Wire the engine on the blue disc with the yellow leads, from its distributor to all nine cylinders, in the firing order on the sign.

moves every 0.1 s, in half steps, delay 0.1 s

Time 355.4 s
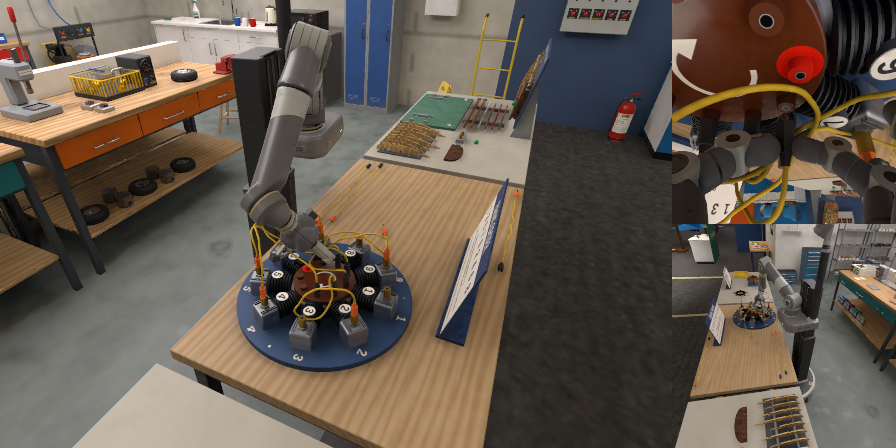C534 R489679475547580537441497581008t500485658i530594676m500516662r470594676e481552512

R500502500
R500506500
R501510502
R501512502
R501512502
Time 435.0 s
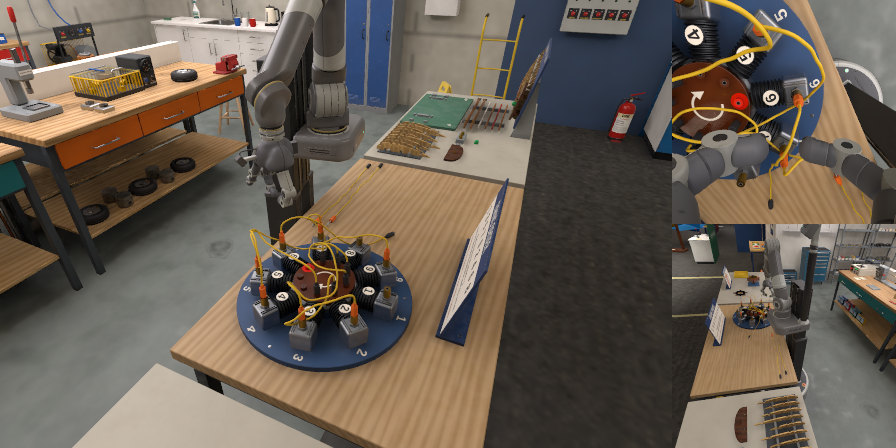C534 R458641483500600500444500583024t500475657i530622659m500522660r470625657e492513555

B499500508
B496500523
R501500502 B492500540
R501500502 B490500553
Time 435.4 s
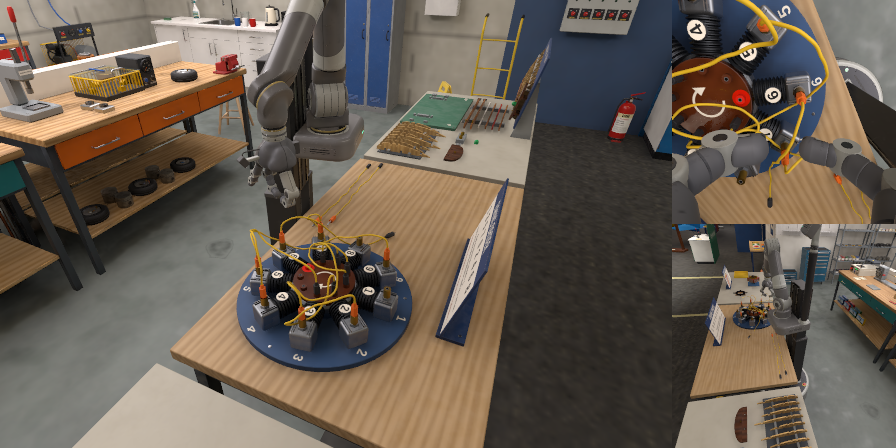C534 R463641483500600500440500580024t500475657i530622659m500522660r470625657e492513557

B488499561
R502500499 B488499565
B488499561
B490499555
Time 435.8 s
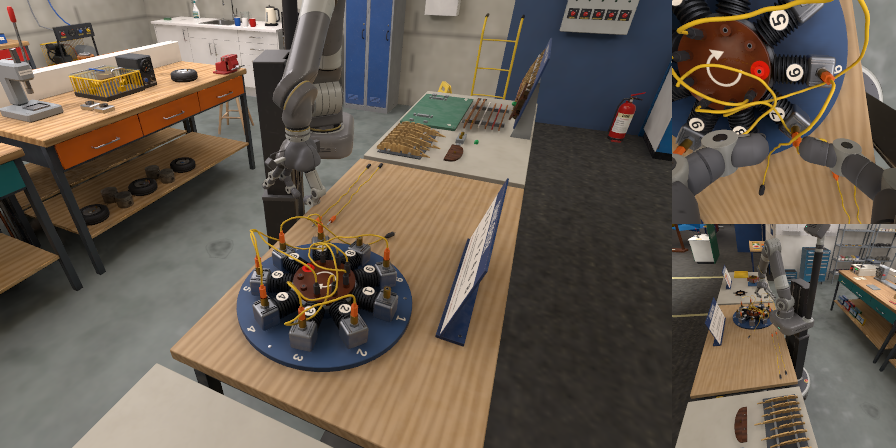C534 R479641483500600500426500568024t500475657i530622659m500522660r470625657e494513561

B492500543
B495500528
R500500500 B497500512
R498500500 B492500505
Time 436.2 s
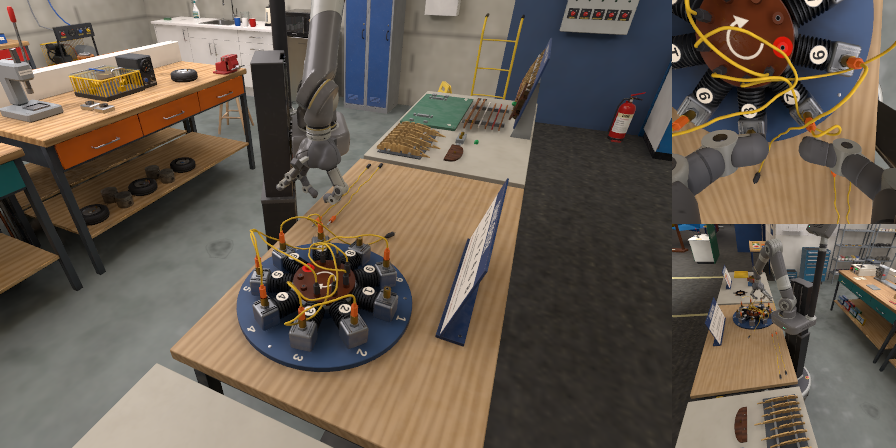C534 R488641485500600500419500559024t500475657i530622659m500522660r470625657e494513564

B479500505
B463500507
B452500508
B446500510
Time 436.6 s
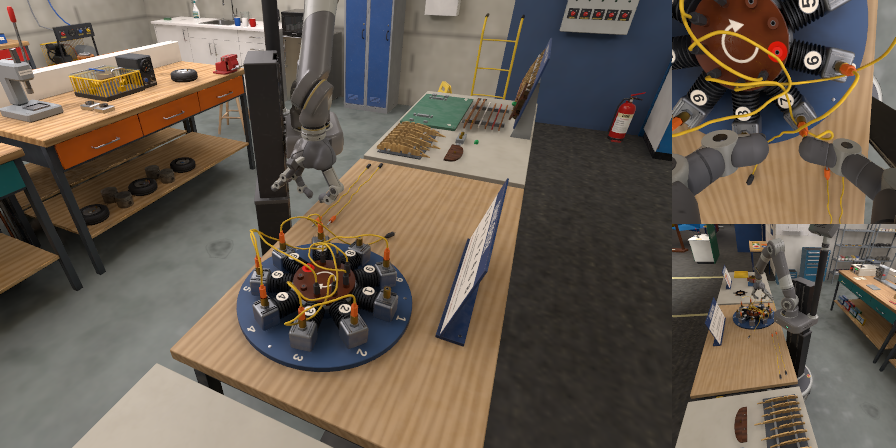C534 R479641484500600500418500557024t500475657i530622659m500522660r470625657e480513562

B445499512
B448499512
B457500508
B469500505
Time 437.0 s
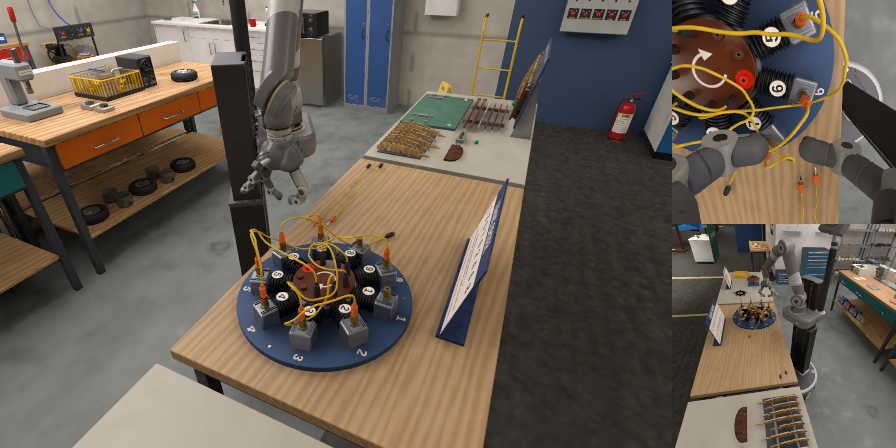C534 R459641481500600500416500554024t500475657i530622659m500522660r470625657e459513560

B484500504
hold
hold
hold
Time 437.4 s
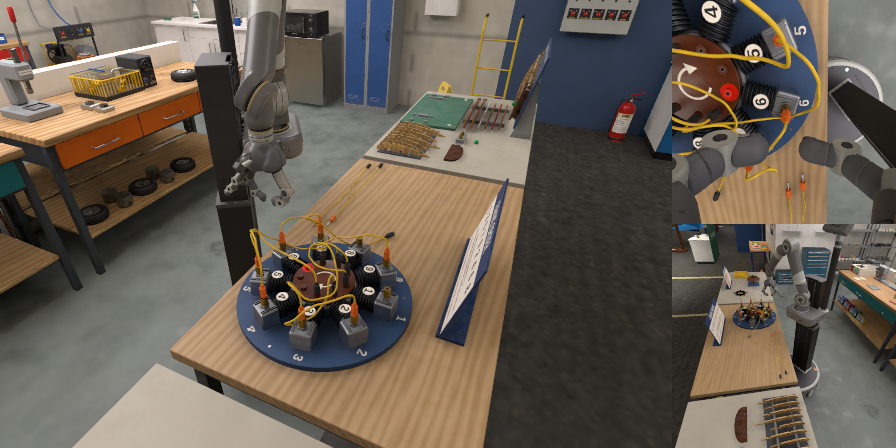C534 R454641481501600500416500554024t500475657i530622659m500522660r470625657e455513559

hold
hold
hold
R514478502500490500500
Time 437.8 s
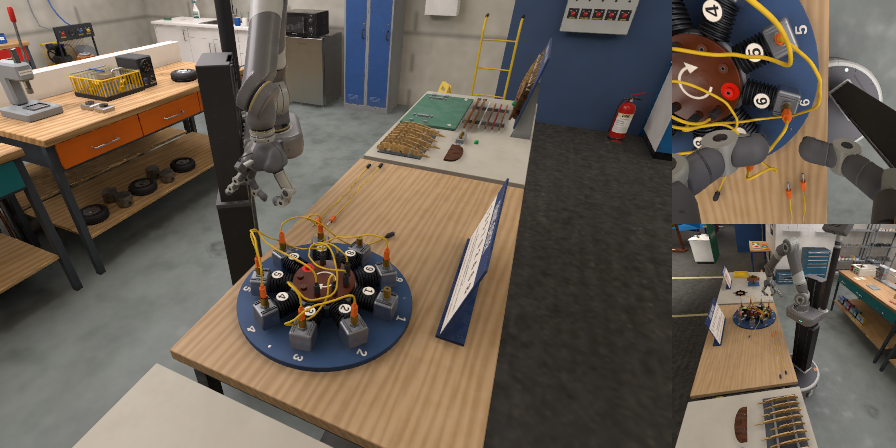C534 R454641481500600500416500554024t500475657i530622659m500522660r470625657e455513559

R531456503500476500500
R556454506500458500500
R579466509500442502500
R590478505500436502500
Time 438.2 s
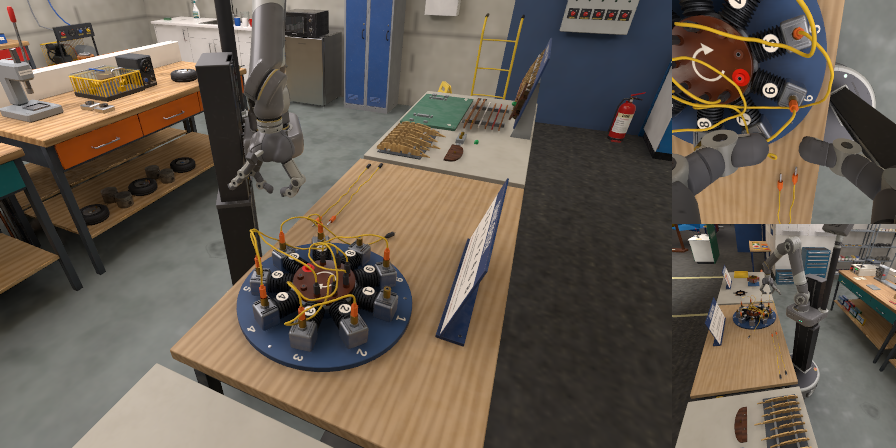C534 R463633482500600500405500532024t500475657i530622659m500522660r470625657e454511565

R592486506500434502500
R589492509500434500500
R588496513502434500500
R586502515500434500500
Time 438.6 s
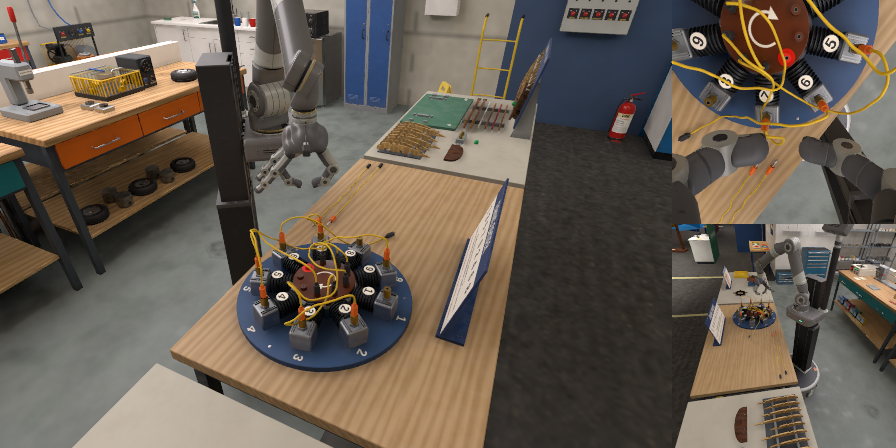C534 R483631483499600500402499481024t500475657i530622659m500522660r470625657e458512564

R583508520500436500500
R580516527500436500500
R575522534500434498500
R572528540500436498500
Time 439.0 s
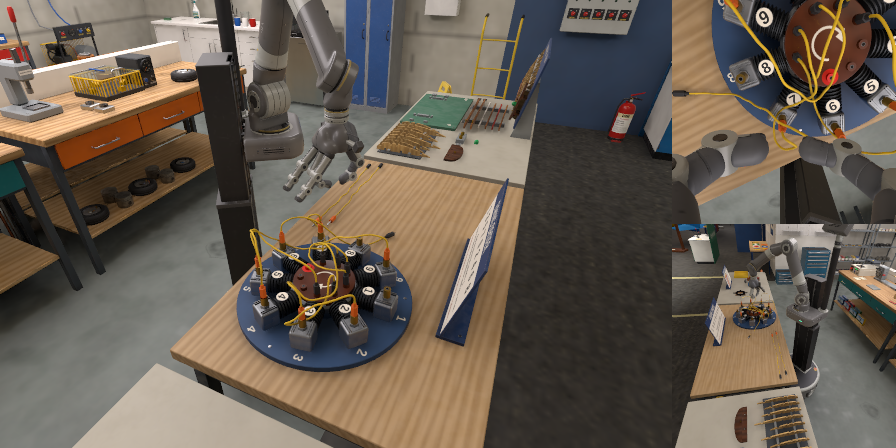C534 R501633488498600499424498435024t500475657i530622659m500522660r470625657e463513564

R567534545500436500500
R566542551498436500500
R563548556498436498500e517506493
R558556563500436498500e519508491
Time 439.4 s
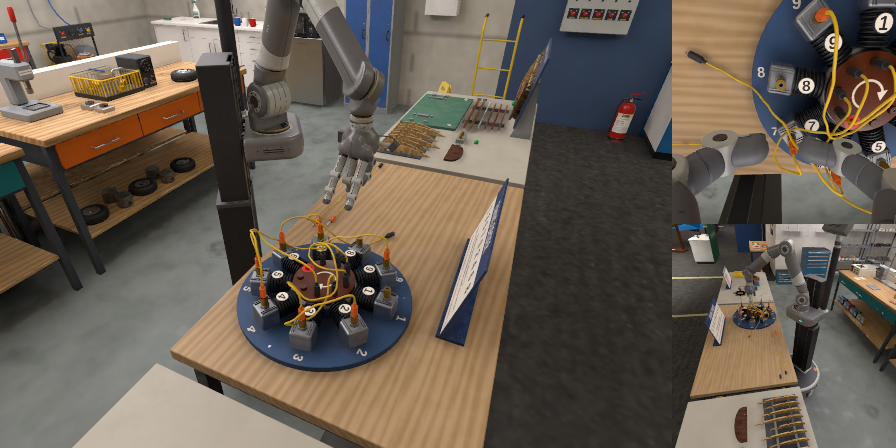C534 R517642499498600498465497406024t500475657i530622659m500522660r470625657e468515563

R552560566500436498500
R550564568500438500500
R549564569500440500500
R546568563500444498500
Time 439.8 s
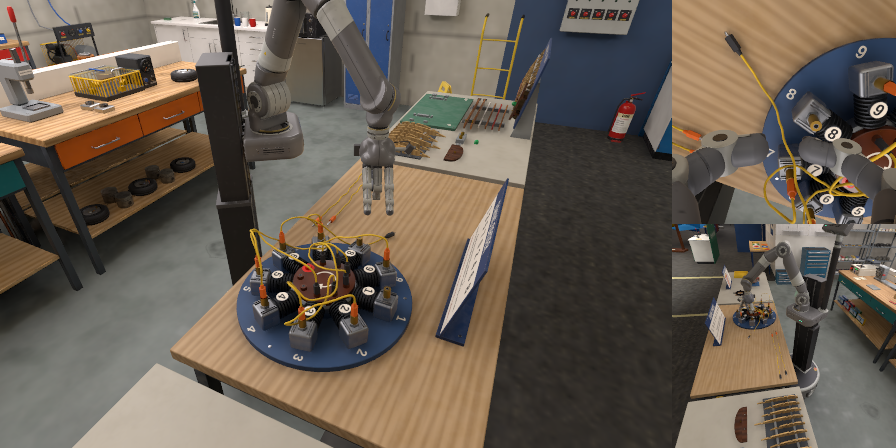C534 R528655514499600497513497401024t500475657i530622659m500522660r470625657e475518561

R540572556500450498500
R533578549500460498500
R527584540500468498500
R519586527500476498500
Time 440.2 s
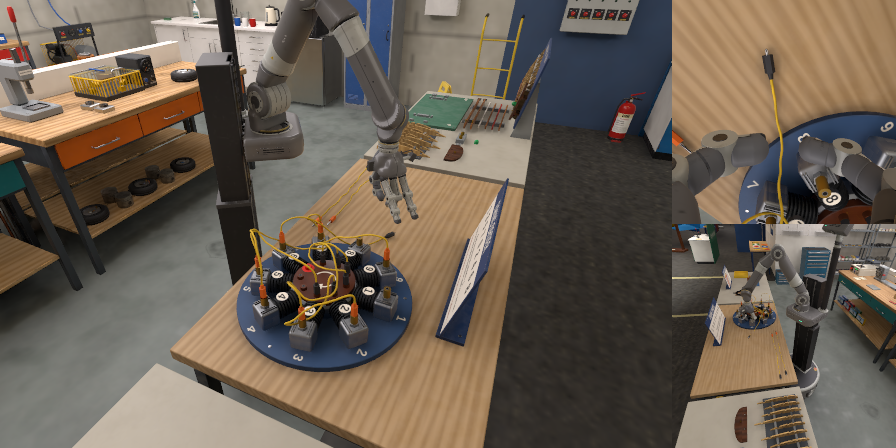C534 R537672526501600497548497412024t500475657i530622659m500522660r470625657e486525557

R513584518500484498500
R508572509500490498500
R503556504
R500530502
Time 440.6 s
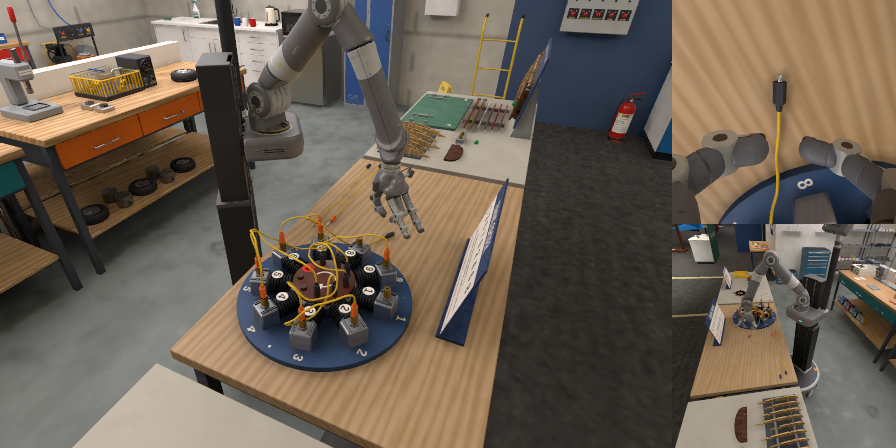C534 R540689529501600497558497419024t500475657i530622659m500522660r470625657e497535552

hold
hold
hold
hold
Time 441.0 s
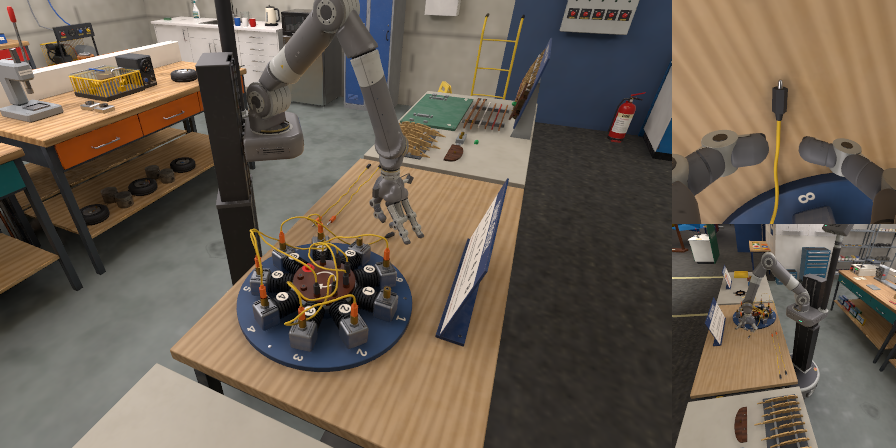C534 R540692529502600497558496418024t500475657i530622659m500522660r470625657e497535552

R498500498
R498500498
hold
hold
R507514505
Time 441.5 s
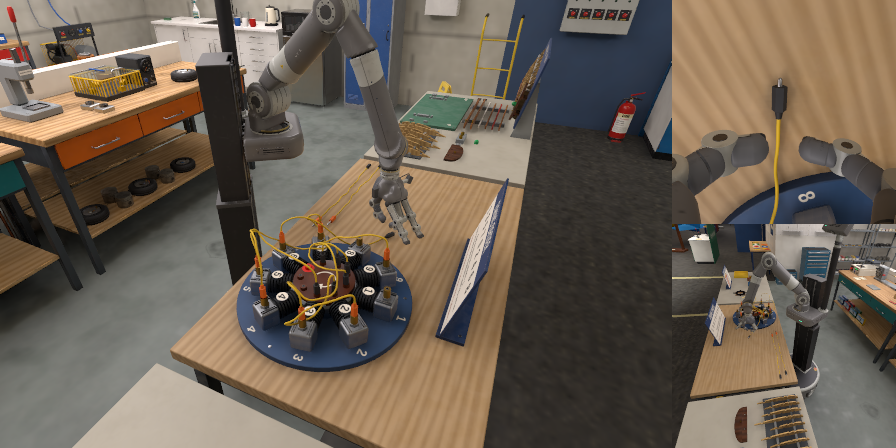C534 R540692529502600497558496418024t500475657i530622659m500522660r470625657e497535552

R512528510
R517542513
R519548515
R514546512
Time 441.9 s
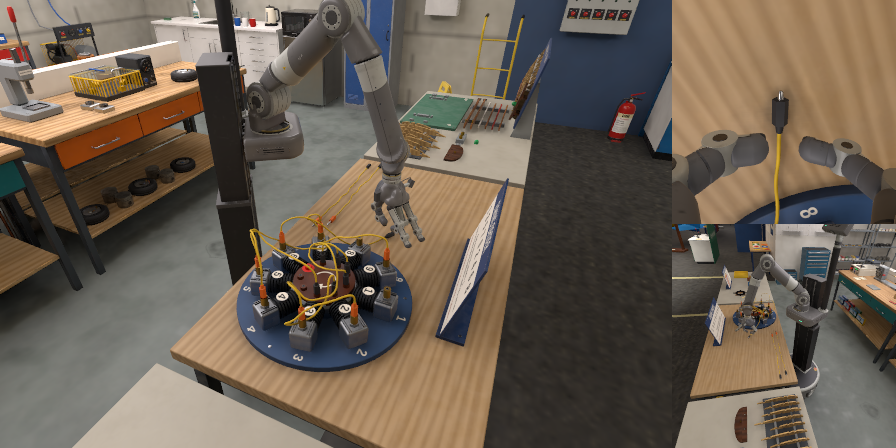C534 R542699531502600497557497418024t500475657i530622659m500522660r470625657e504542552

R509536507
R505524503
R500516502
hold
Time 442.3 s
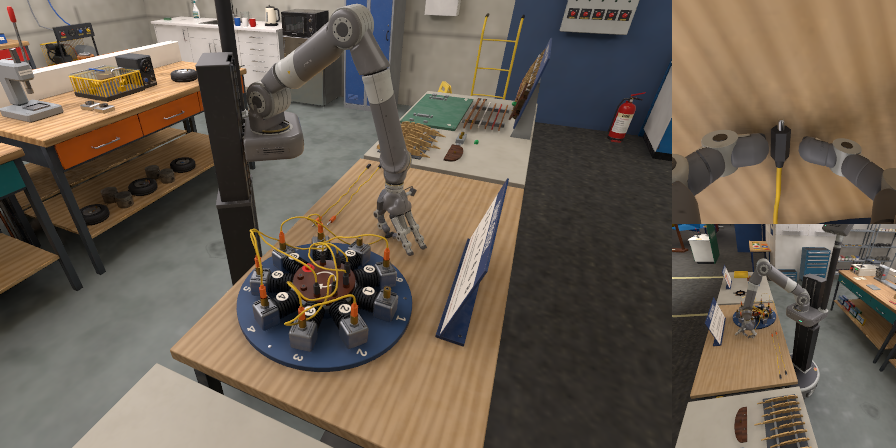C534 R544706533502600497558497418024t500475657i530622659m500522660r470625657e508546551

hold
Rt500504500i500503497m500496500
Rm500495500
Rt500504500m500495500
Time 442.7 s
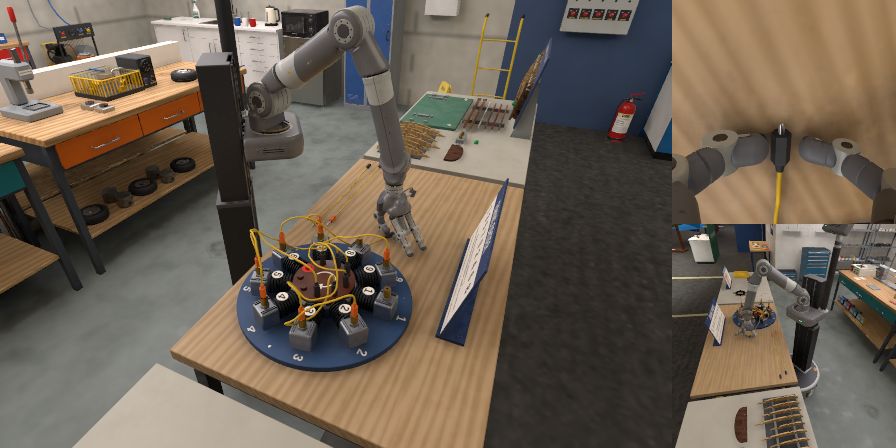C534 R544707533502600497558496418021t500477657i530622660m500521660r470625657e508546551

Rt500504500m500495500
Rm500495500
Rt500503500m500495500
Rt500499500i500503497m500498499
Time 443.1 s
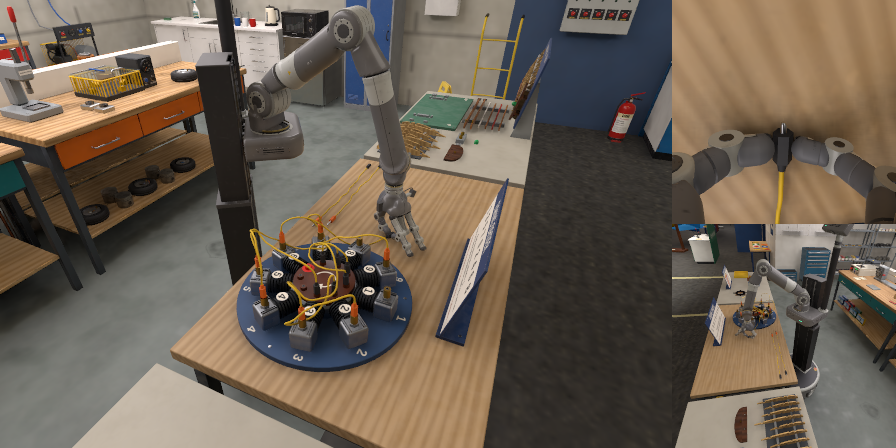C534 R544707533502600497558496418012t500480658i530621660m500515661r470625657e508546551

Rt500501498i500501499m500496497r500496504
Ri500499501r500493506
Rt500504499i500498501m500495498r500493506
Ri500498501r500495504
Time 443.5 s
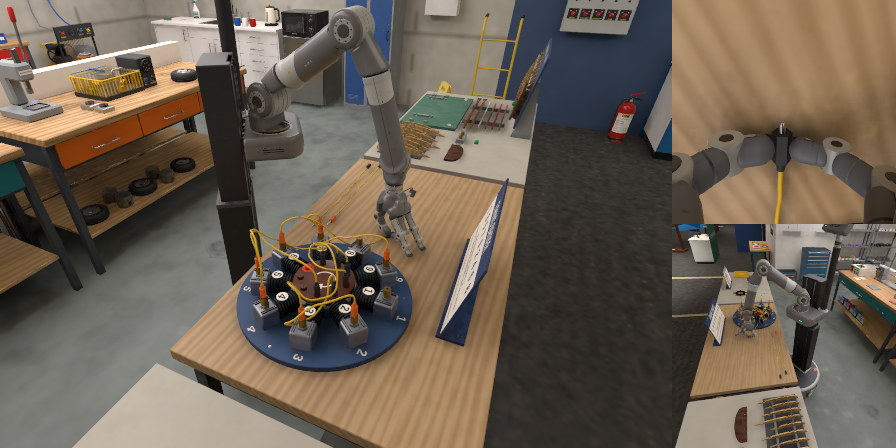C534 R544707533502600497558496418011t500480657i530619662m500514659r470619662e508546551

Rr500495504
Ri500494504r500495503
Ri500494505r500496503
R500498500i500494504r500497502
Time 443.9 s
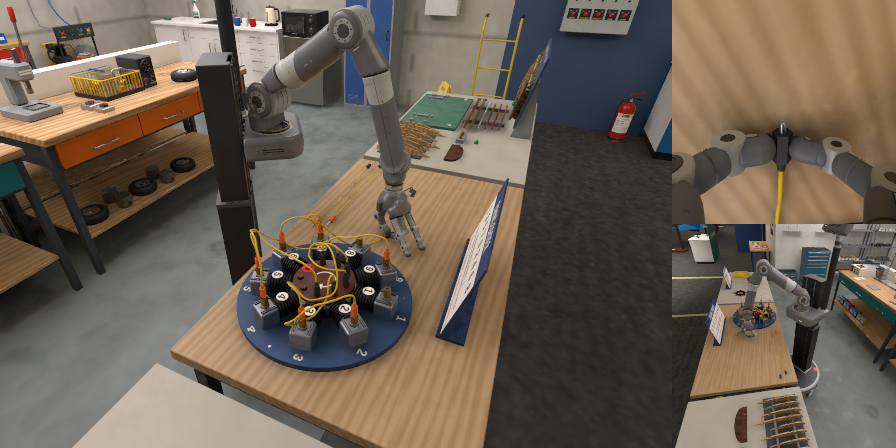C534 R544706533502600497558496418010t500481658i530614666m500514660r470613666e508546551

R500486500r500497502
R496452499e467466498
R493418495502500502500t500503498m500496498e445444501
R490400492t500504498i500498501m500495498r500497502
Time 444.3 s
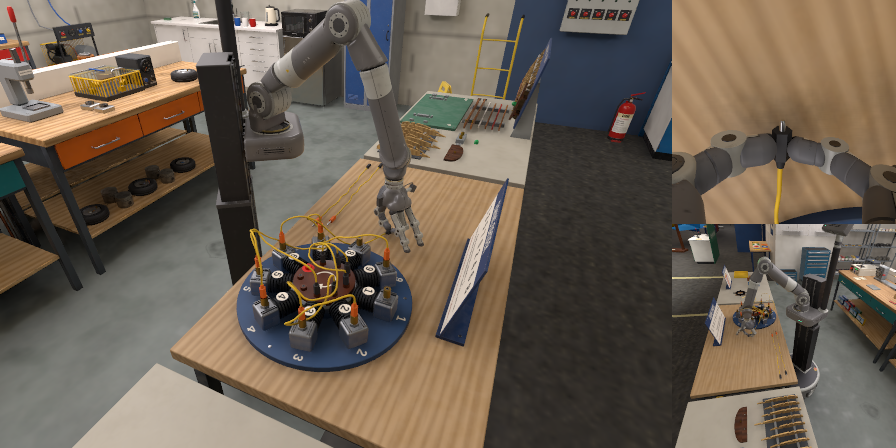C534 R543697532502600497557497418008t500482658i530610668m500513659r470611668e501539552

R488396490502502502500i500496503m500494498r500496503
R487398484502508502500t500505498i500494504m500493497r500494504
R486398476502510502500i500494504m500492496r500495503
R483400473502512502500t500506497i500493504m500491495r500496502
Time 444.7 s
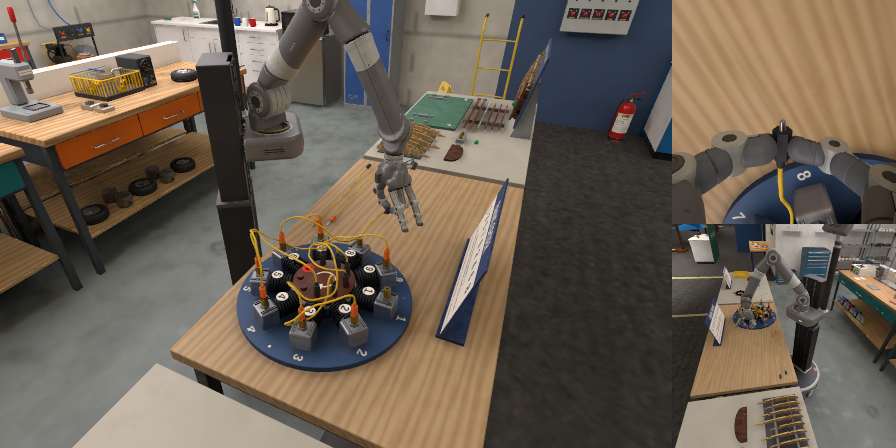C534 R540674529502600498554498416007t500482658i530605671m500513660r470605671e486526557

R485400470502514502500i500494503m500490495r500495502
R484400468502514502500t500506497i500495503r500495503
R484402466502516502500i500495502r500494503
R483406460500516502500i500496502r500494503
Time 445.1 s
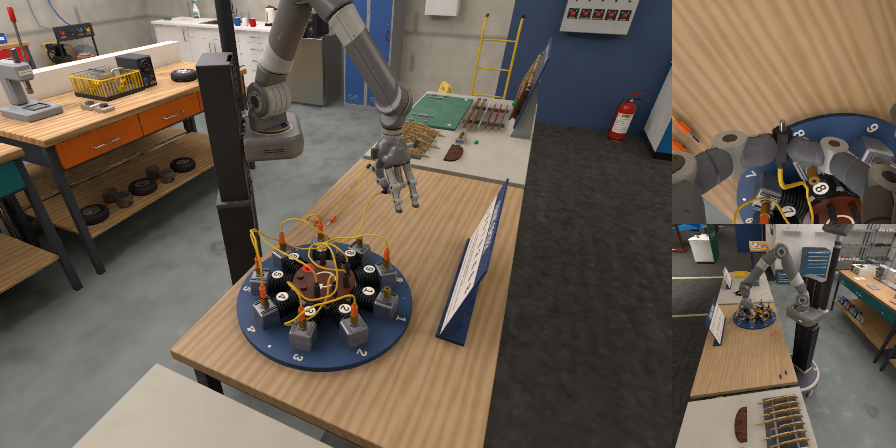C534 R537652522501600500544499410007t500482658i530598675m500513660r470600674e474517563

R484410452501518504500
R485416440502520502500
R487424427502522502500
R488436419500522502500
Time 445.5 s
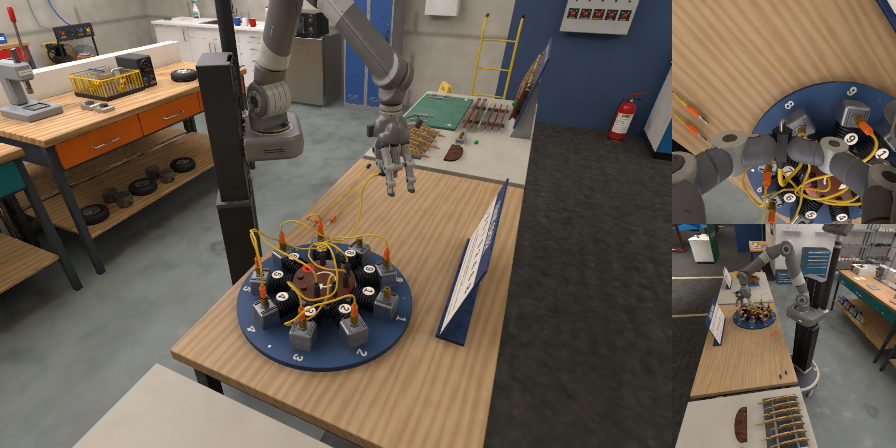C534 R533633509501600500530500405007t500482658i530596676m500513660r470596676e467514565

R488448411500524502500
R490458406500524500500e509514460
R491466400500524500500e512520453
R492478398500524500500
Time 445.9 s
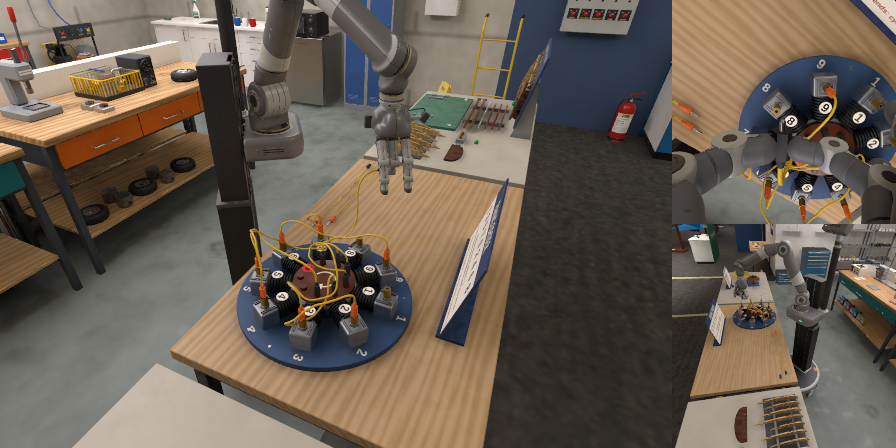C534 R531623489500600501512501401007t500482658i530596676m500513660r470595676e469517557

R494492397498524500500
R499508399498524500500
R501522398498522500500
R504540404498518500500
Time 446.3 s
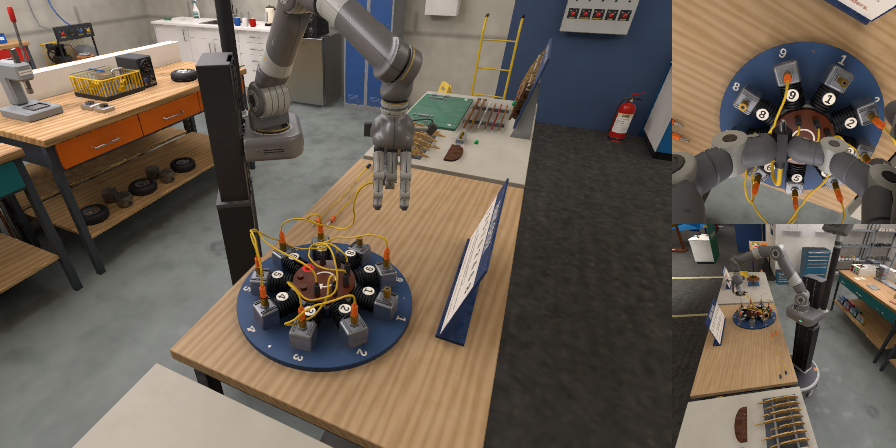C534 R530624466500600501493501400007t500482658i530596676m500513660r470595676e476527543

R507552412498518500500
R508562419498516498500
R509568425498514498500
R509574437498512498500
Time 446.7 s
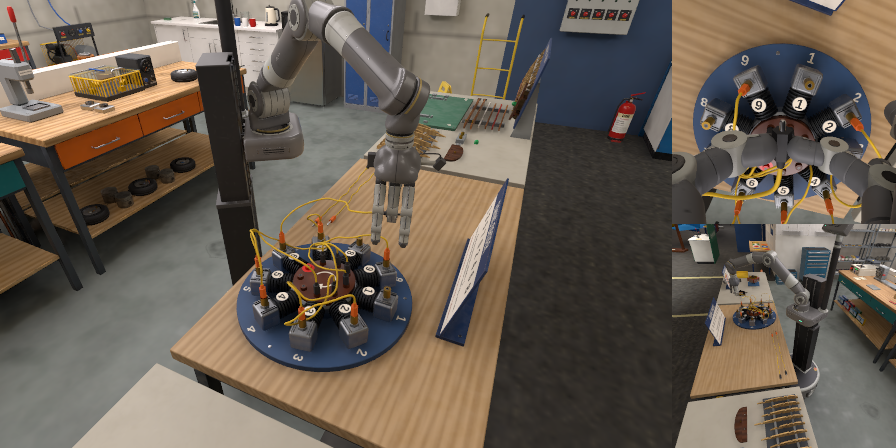C534 R532637447499600501481501402007t500482658i530596676m500513660r470595676e483542529

R509578450498508498500
R508580464498506498500
R508580474498504498500e506550466
R505580485e505542471
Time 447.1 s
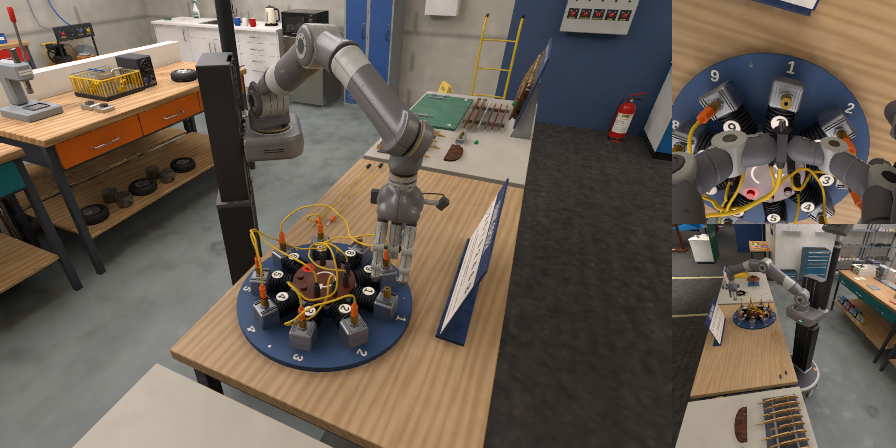C534 R533654438500600501476501403007t500482658i530596676m500513660r470595676e487556520

R505580493
R506576497
R506574499
R504562497
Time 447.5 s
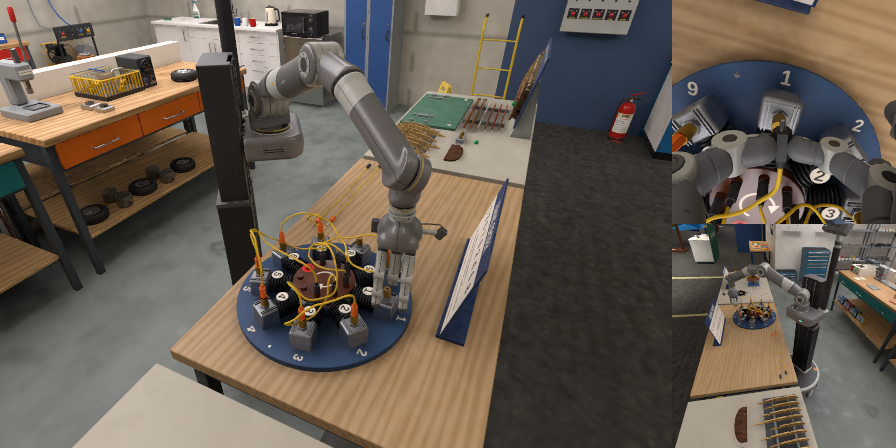C534 R534672437500600500476500403007t500482658i530596676m500513660r470595676e489564516

R502548498
R502526500
hold
R500498502500502500500
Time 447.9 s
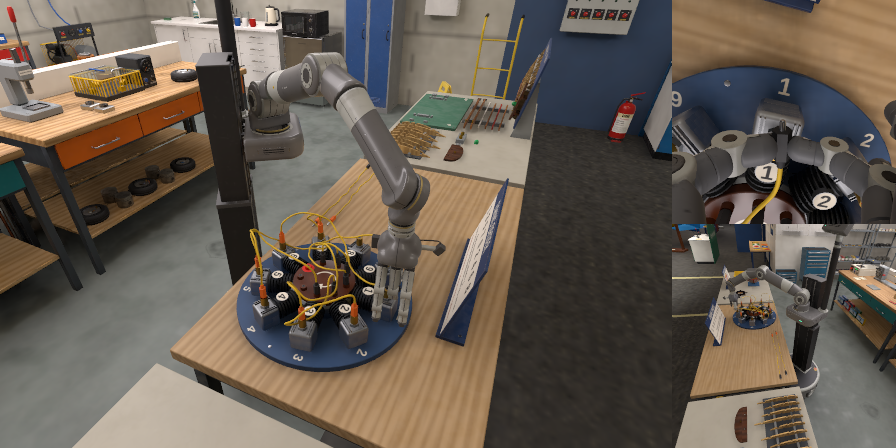C534 R535678436500600500476500403007t500482658i530596676m500513660r470595676e490568514

hold
R500500500500500500500
hold
R498504500
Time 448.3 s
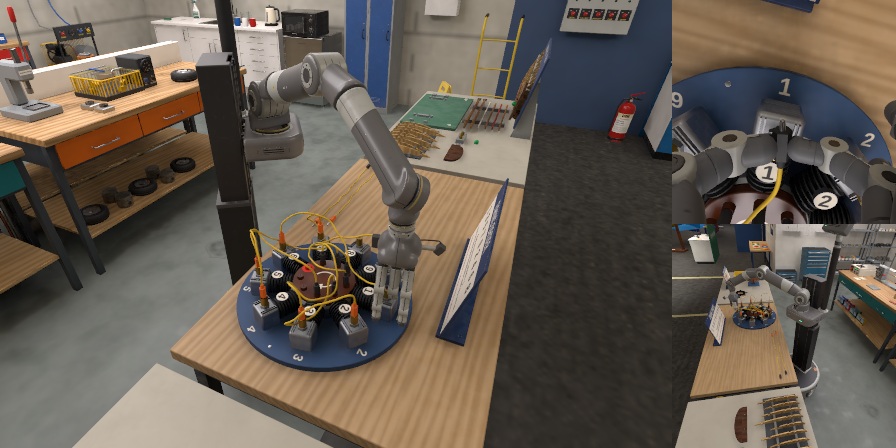C534 R535678437500600500475500403007t500482658i530596676m500513660r470595676e490568514

R496508501
R496512501
R498514500
R498516500
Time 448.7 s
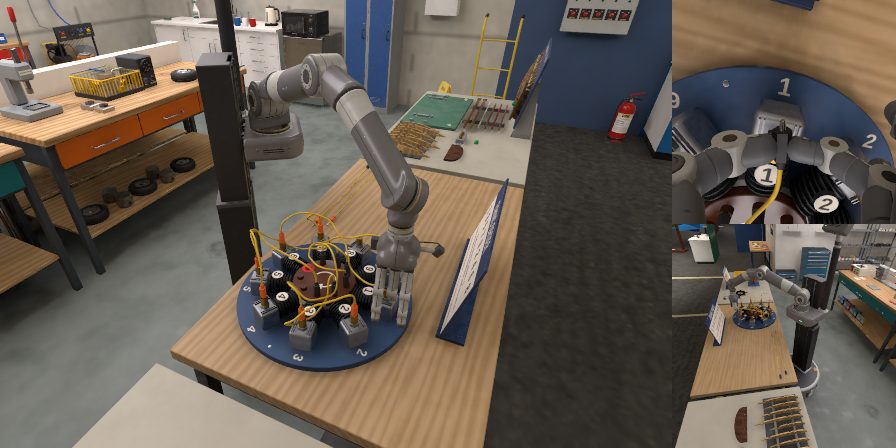C534 R534680437500600500475500403007t500482657i530596676m500513660r470595676e490569514

R498520500
R498524500
R496526503
R494522503
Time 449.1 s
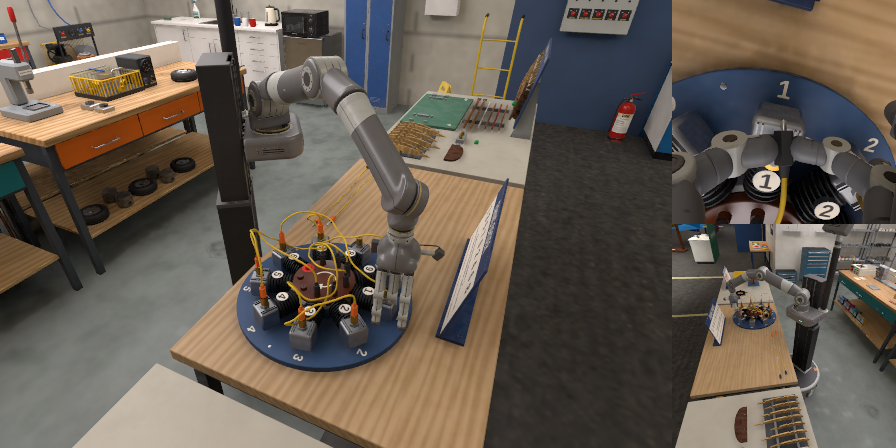C534 R535683436500600500475500403009t500483657i530596676m500515661r470595676e490571513

R494514503
R494506503
hold
hold
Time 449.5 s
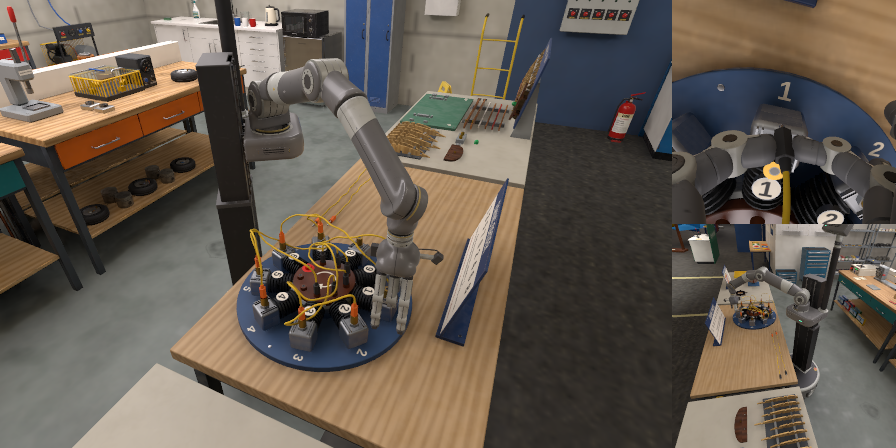C534 R535685437500600500475500403009t500483657i530596676m500515661r470595676e490571513

R496502501
hold
hold
hold
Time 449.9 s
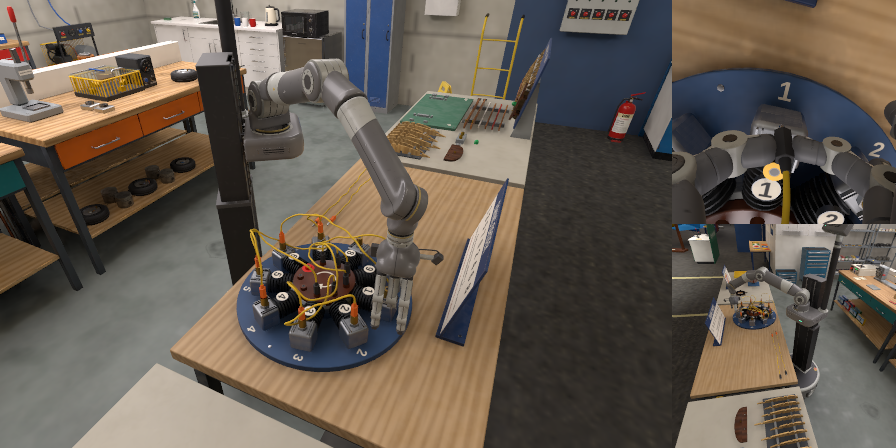C534 R535685437500600500475500403009t500483657i530596676m500515661r470595676e490572513

hold
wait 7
Rt500505498i500499500m500487493r500499500
Rt500506498m500486492
Rt500513494i500505498m500476485r500505498
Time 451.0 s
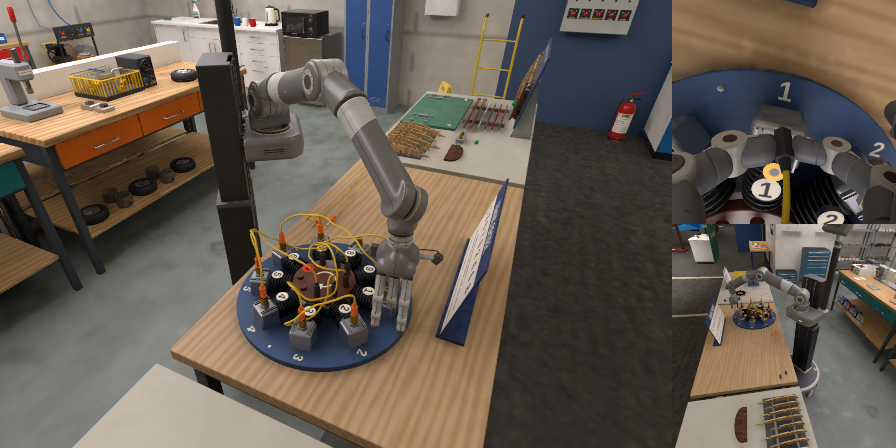C534 R535685437500600500475500403009t500482657i530595676m500515661r470595676e490572513

Rt500521487i500506497m500465473r500506497
Rt500524484i500502499m500462468r500503499
Ri500498501r500498501
R500496500i500497502
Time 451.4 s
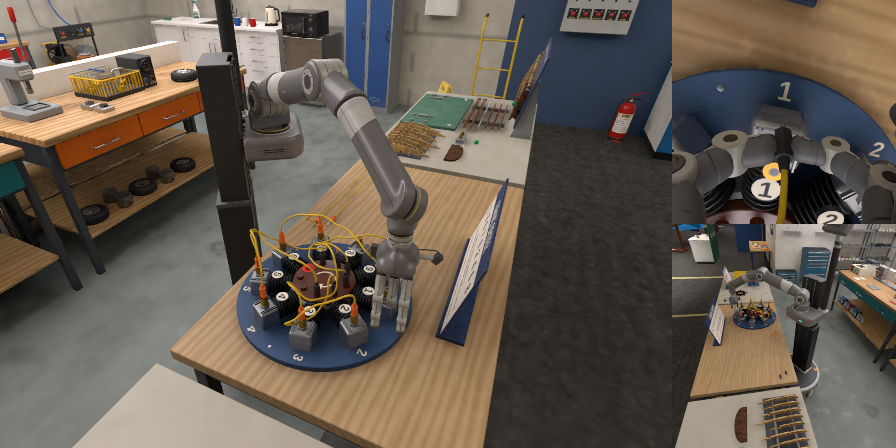C534 R535685437500600500475500403008t500483657i530599674m500514660r470599674e490572513

R504490499i500497501r500497501
R508464499
R508430497
R506410499
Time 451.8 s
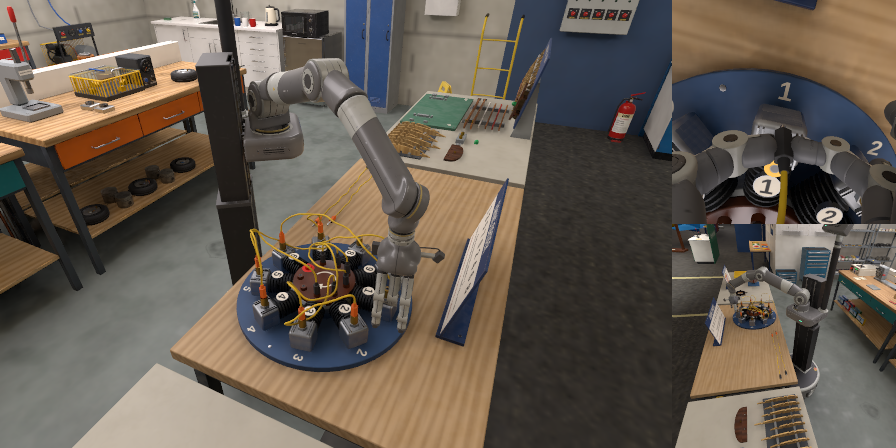C534 R536680436500600500475500403008t500483657i530595676m500514660r470595676e490568515

R502406500
R502406500i500499501r500499501
R502406500
R489410504500500502500
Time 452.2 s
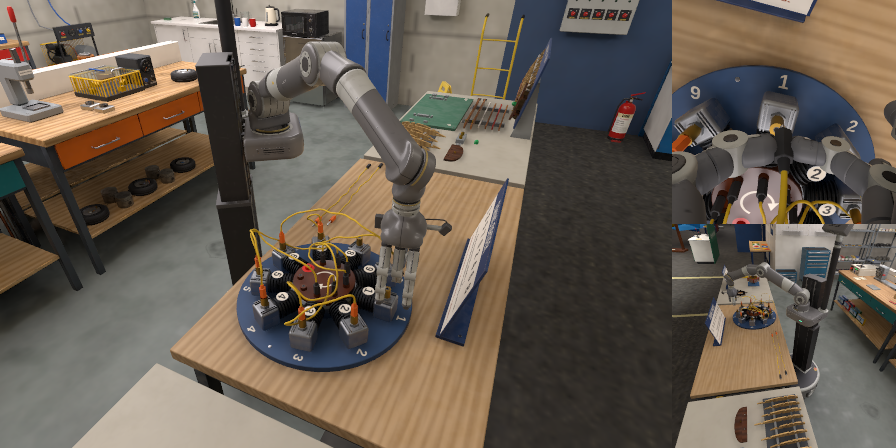C534 R536659436500600500475500403008t500483657i530595676m500514660r470595676e489559518

R468416505501504504500
R441440508501506506500
R419468510501510506500
R407488512501512508500e462454515
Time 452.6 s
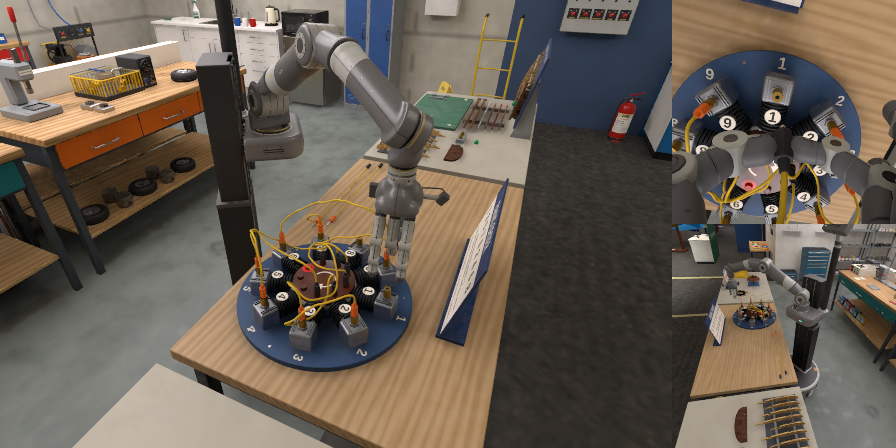C534 R527643437497600499472499404008t500483657i530594677m500514660r470595677e483548523

R403496513502512510500
R403500513502510510500
R405500515501510508500
R407508514502512510500
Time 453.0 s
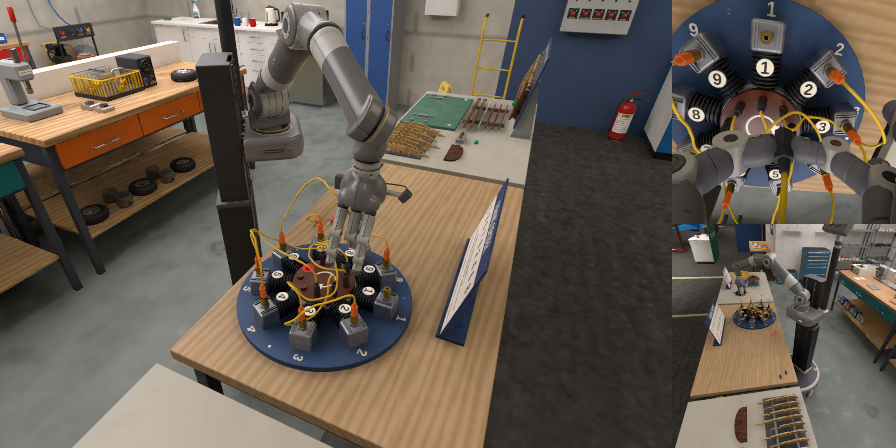C534 R505642440492600500464497407008t500483657i530594677m500514660r470595677e476539527

R411522515504510511500
R427542515504508513500
R444560514504504513500
R458572515506502513500
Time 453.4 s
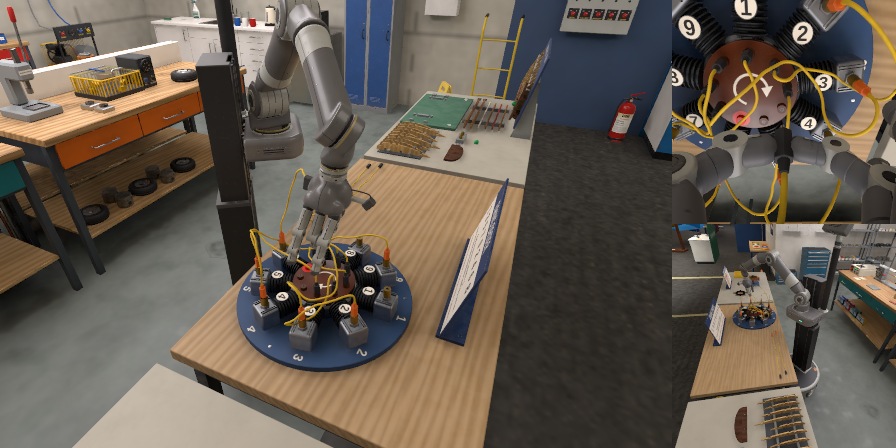C534 R487649443483599504457496410008t500483657i530594677m500514660r470595677e474539526

R468576514506502513500
R472578513504500513500
R474578513504500511500
R476576512506500511500e514540473
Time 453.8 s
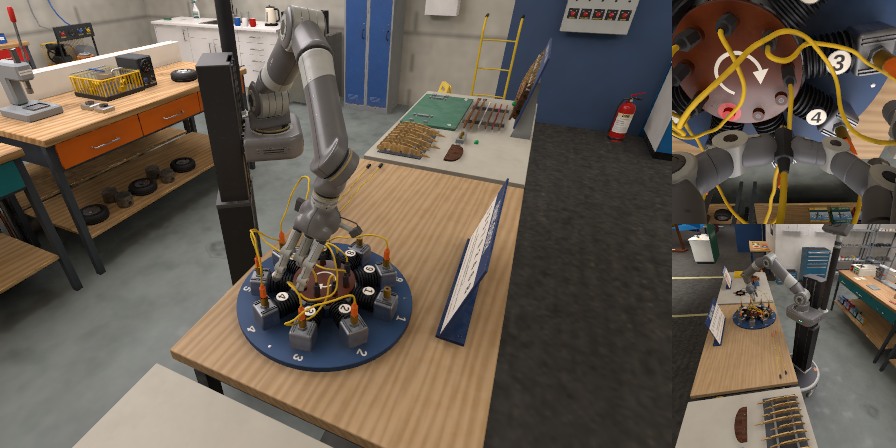C534 R480666447474596508457496410008t500483657i530594677m500514660r470595677e479547521

R479572510504500510500e512540474
R487556506501500506500
R495532505m500462470
R498512502500500500500
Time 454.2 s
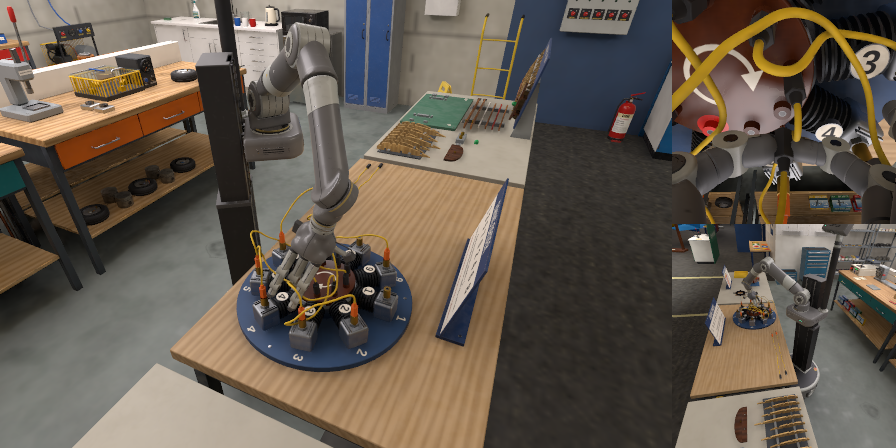C534 R476680448469594511457496410008t500483657i530594677m500514660r470595677e481554517

hold
R500502500
hold
hold
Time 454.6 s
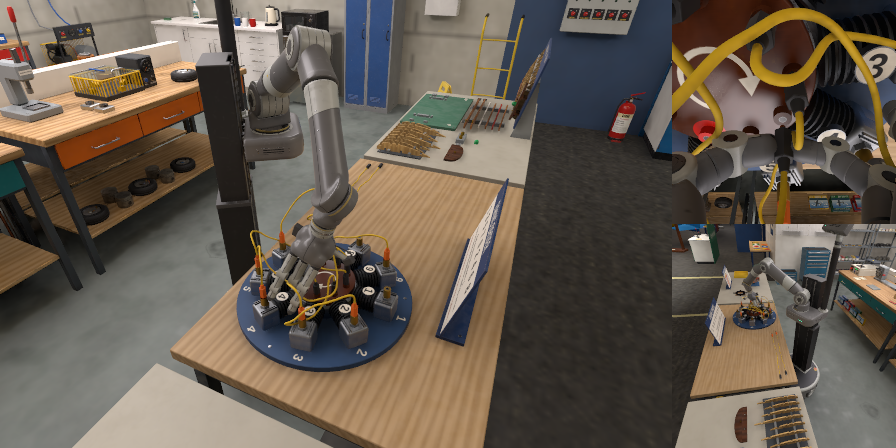C534 R476681449469594511457496410008t500483657i530594677m500514660r470595677e481554517

hold
R500502500
R500506500
R502510500
R502512500
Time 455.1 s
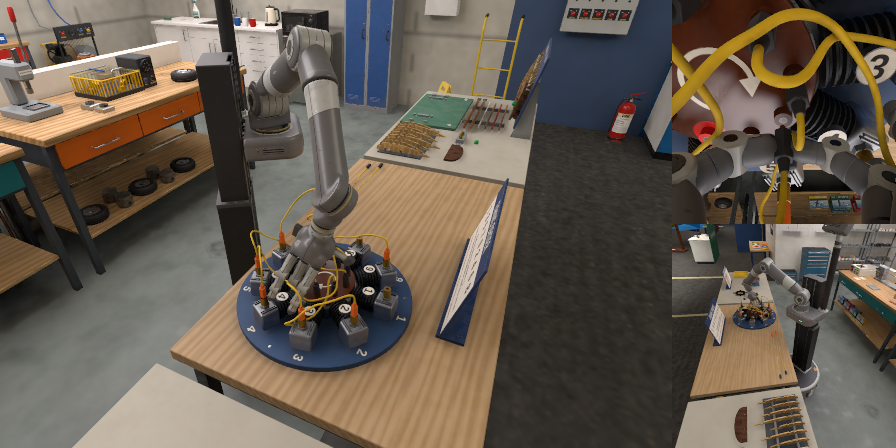C534 R476682449469594511457496410008t500483657i530594677m500514660r470595677e481555516

R500512500
R500512500
R500514500
R500516500
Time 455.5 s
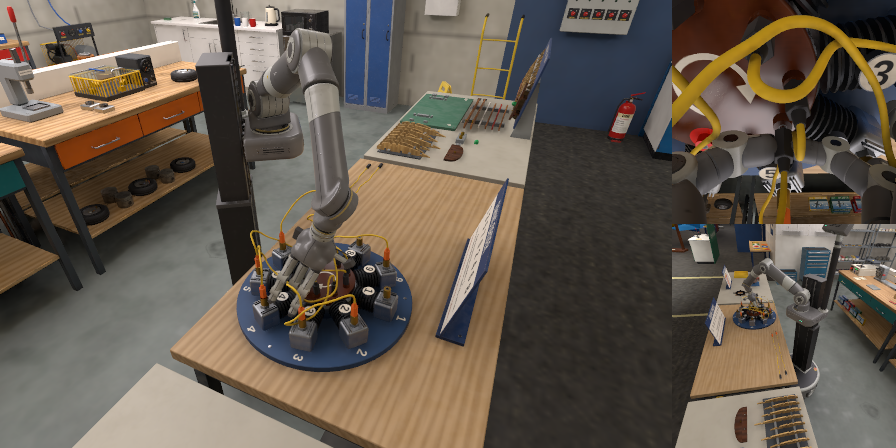C534 R476684448469594511457496410008t500483657i530594677m500514660r470595677e481556516

R500518500
R500520500
R500524500
R500526500
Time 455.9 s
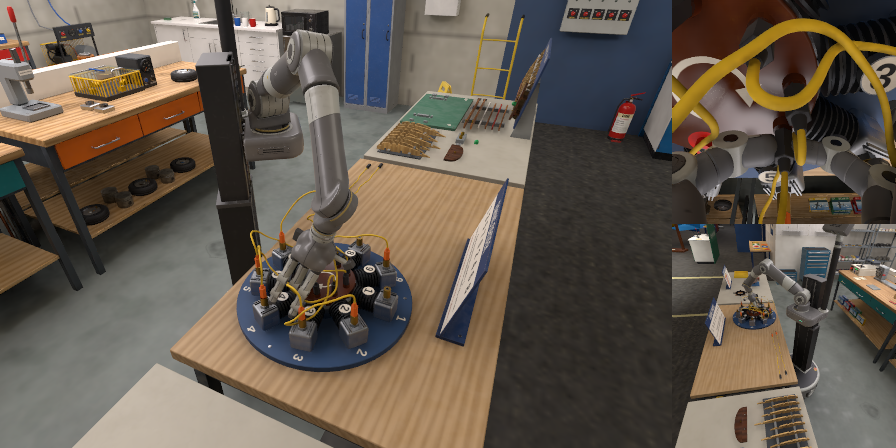C534 R476685448469594510457496410008t500483657i530594677m500514660r470595677e481557515

R500526500
R500530500
R502502498500500500500
hold
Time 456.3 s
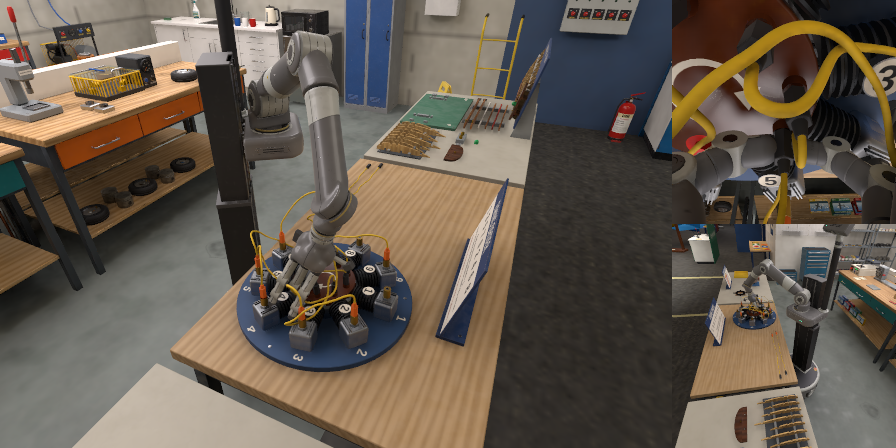C534 R476685448469595510457495410008t500483657i530594677m500514660r470595677e481557515

hold
hold
hold
hold
